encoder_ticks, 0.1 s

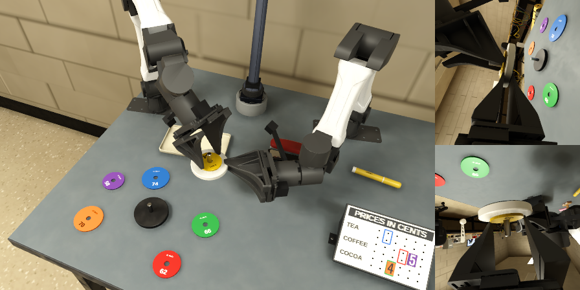R joints 31 -2 108 30 69 -22, 379 -58 157, 37 63 -68, -87 49 -2, 53. L joints 24 22 138 -70 42 90, 371 -12 137, 30 -95 -1, -1 0 -100, 12. Camera 854 60 711, -68 -14 -72, -19 98 -1
2399,2028,3276,2395,2837,1799,53,2324,2300,3622,1252,2521,3074,12

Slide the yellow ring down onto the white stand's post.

2398,2028,3276,2394,2837,1799,68,2324,2300,3622,1252,2521,3074,2
